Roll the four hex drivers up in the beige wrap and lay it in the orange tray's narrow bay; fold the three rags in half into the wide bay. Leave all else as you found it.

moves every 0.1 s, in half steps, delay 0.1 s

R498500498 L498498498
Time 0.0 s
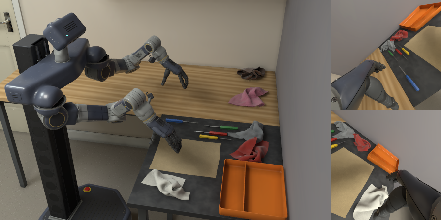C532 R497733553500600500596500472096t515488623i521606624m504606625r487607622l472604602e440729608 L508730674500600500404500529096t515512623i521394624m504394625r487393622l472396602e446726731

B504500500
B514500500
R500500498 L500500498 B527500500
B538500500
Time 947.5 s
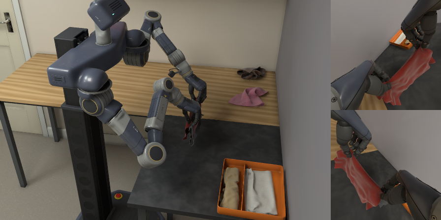C532 R527735599506600504599493511002t515535626i522551626m504553626r487547622l472549610e484728529 L536735639505600494414507550000t515464625i521449626m504448625r488453621l473451609e480663724

hold
hold
hold
hold
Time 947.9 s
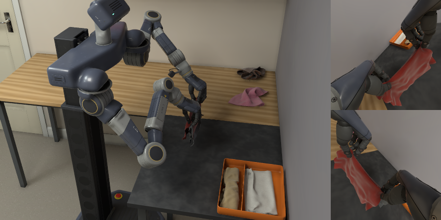C532 R527735599506600504599493511002t515535626i522551626m504553626r487547622l472549610e484728529 L536735639505600494414507550000t515464625i521449626m504448625r488453621l473451609e480663724

hold
hold
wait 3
R498496474 L500496478
R502494450e481502462 L501494454e563518485
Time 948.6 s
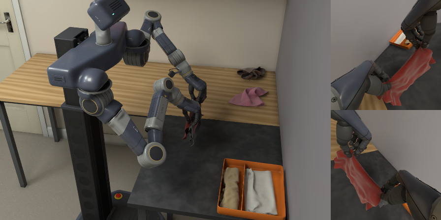C532 R527735599506600504599493511002t515535626i522551626m504553626r487547622l472549610e484728529 L536735639505600494414507550000t515464625i521449626m504448625r488453621l473451609e480663724

R505494440e475502458 L504492444e576518478
R505492440498500500500e473502464 L506492444e574518472
R504492444e473504466 L504492446500500498500e575516468
R504494446e470504468 L504492448e569514461
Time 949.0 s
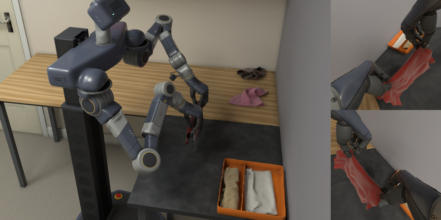C532 R529733586507600503599493511002t515535626i522551626m504553626r487547622l472549610e479729522 L537734627505600494414507550000t515464625i521449626m504448625r488453621l473451609e494667720

R506494444e470504468 L506494450502498498500e569512457
R508494444498500498500 L508494448e568508455
R508494444 L508494448e560506454
R508494446 L508496450500500498500e554506452
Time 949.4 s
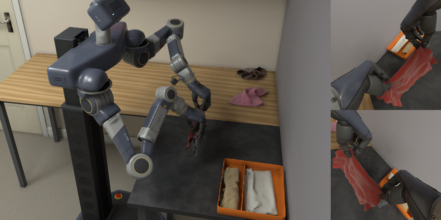C532 R530732575507600502599492511002t515535626i522551626m504553626r487547622l472549610e473729515 L539732616505600495414507550000t515464625i521449626m504448625r488453621l473451609e510669711

R508494446 L510496451e550504450
R510496449 L510496453
R512498449 L510496453
R512496449 L512496453
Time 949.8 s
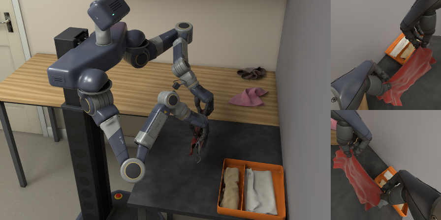C532 R533731564507600502599492511002t515535626i522551626m504553626r487547622l472549610e467730510 L542732605506600495414508550000t515464625i521449626m504448625r488453621l473451609e521670700

R512498449 L511498455
R512498449498500498500 L511500455500500498500
R514498451 L513500455e528500452
R514500451 L515500455e524496450
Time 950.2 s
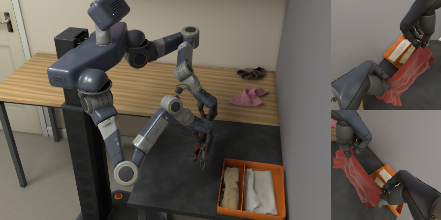C532 R536731555508600502599492512002t515535626i522551626m504553626r487547622l472549610e462730507 L544731595506600495414508550000t515464625i521449626m504448625r488453621l473451609e528672689

R516500449 L515500455
R516500449 L515500455500500498500
R518498449e485492485 L517498455
R518498451500502498500e487490485 L519500457
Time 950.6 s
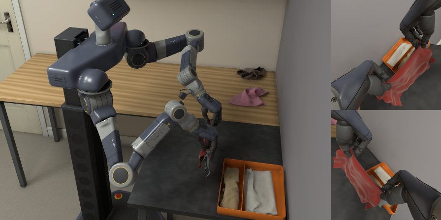C532 R540731544508600502599492512002t515535626i522551626m504553626r487547622l472549610e459730504 L548731584507600495414509550000t515464625i521449626m504448625r488453621l473451609e533672679

R520498451 L519500457
R520500453 L521500459
R519500455498500498500 L521500461500500498500
R521498457 L521500463
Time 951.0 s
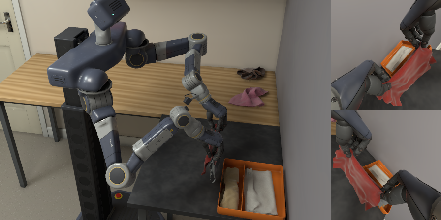C532 R544731534509600502599491511002t515535626i522551626m504553626r487547622l472549610e457728502 L553731574508600495414509550000t515464625i521449626m504448625r488453621l473451609e536672669

R521498461 L523500466
R521500463500500498500 L522500470e504502470
R521500465 L522502472498500498500e502496470
R523500466 L522502472e502500470
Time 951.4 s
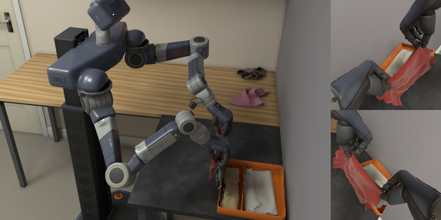C532 R549731527509600502599491512002t515535626i522551626m504553626r487547622l472549610e457726500 L557731567508600495414509550000t515464625i521449626m504448625r488453621l473451609e537673661

R523502468 L524502474
R522504470498500498500 L524504476500500498500
R522506472 L524508478
R524506474498502498500 L524508480
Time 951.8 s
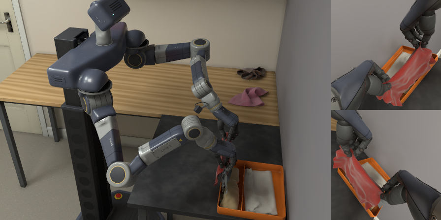C532 R554732519510599502599490512002t515535626i522551626m504553626r487547622l472549610e459724499 L563732559509599495414511550000t515464625i521449626m504448625r488453621l473451609e538674655

R524506478 L523508484500500498500
R521508484 L523508490
R521508488500500496500 L524510496
R521510492 L522510498498500498500
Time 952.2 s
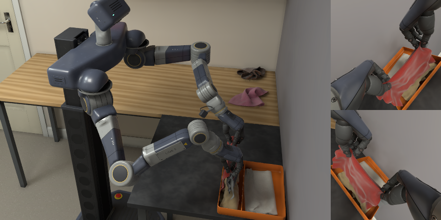C532 R560734515511599502599489512002t515535626i522551626m504553626r487547622l472549610e461723499 L568734555510599495414511550000t515464625i521449626m504448625r488453621l473451609e538676651

R521512494 L522512500
R519512493e508492501 L520516500500500498500e501506492
R519514493498500498500e508494501 L520516500
R516516495e508498503 L520516502
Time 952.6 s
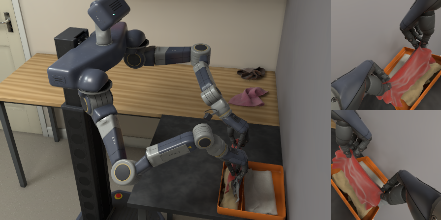C532 R564736513512599502599488512002t515535626i522551626m504553626r487547622l472549610e463722499 L573737554511599494414512550000t515464625i521449626m504448625r488453621l473451609e538678649

R516518497 L518518503500500498500
R514516497498502498500 L516518505
R508512499 L510512505500500498500
hold
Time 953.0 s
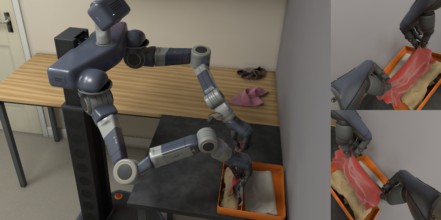C532 R568740513513599501599487511002t515535626i522551626m504553626r487547622l472549610e464722500 L576740553511599494414513550000t515464625i521449626m504448625r488453621l473451609e538680648

hold
L500502506
hold
hold
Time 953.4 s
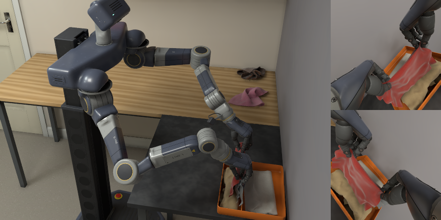C532 R568740513513599501599487511002t515535626i522551626m504553626r487547622l472549610e464722501 L577740553512599494415513550000t515464625i521449626m504448625r488453621l473451609e538680648

hold
hold
hold
hold
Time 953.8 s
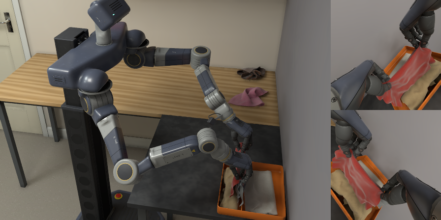C532 R568740513513599501599487511002t515535626i522551626m504553626r487547622l472549610e464722501 L577741553512599494415513550000t515464625i521449626m504448625r488453621l473451609e538680648

hold
hold
hold
hold
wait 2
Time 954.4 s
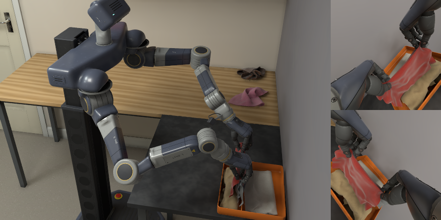C532 R568740513513599501598487511002t515535626i522551626m504553626r487547622l472549610e464722501 L577741553512599494415513550000t515464625i521449626m504448625r488453621l473451609e538680648

hold
R502508498 L504508504
R504516496 L508516505
R506520496 L510520505
R508518497 L510520503
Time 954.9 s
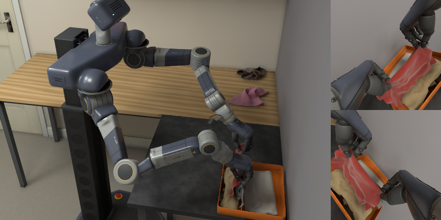C532 R569743513513599501599487511002t515535626i522551626m504553626r487547622l472549610e465723501 L578743553512599494415513550000t515464625i521449626m504448625r488453621l473451609e538681648

R508516497 L512518503
R510514497 L512516505
R510512497 L512514505
R512510495 L514512503
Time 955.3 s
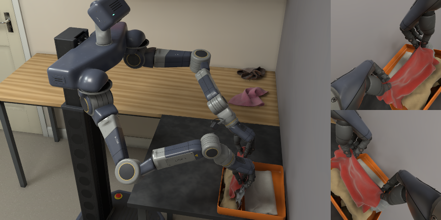C532 R572746512513599501599487511002t515535626i522551626m504553626r487547622l472549610e466723502 L580746553512599494415513550000t515464625i521449626m504448625r488453621l473451609e537684647

R514510495498500498500 L516510501500498498500e499500488
R514510495 L516510501
R514508495 L518508501500500498500
R516506495500500498500 L518508503
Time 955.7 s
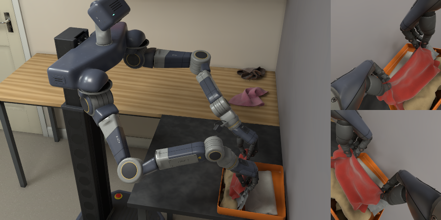C532 R575748512513599501598487512002t515535626i522551626m504553626r487547622l472549610e468723503 L583748552512599494414514550000t515464625i521449626m504448625r488453621l473451609e537684645

R516506495 L518508503500500498500
R514506495498500498500 L518508501
R516506495 L518506501500500498500
R517506493498502498500 L518506501
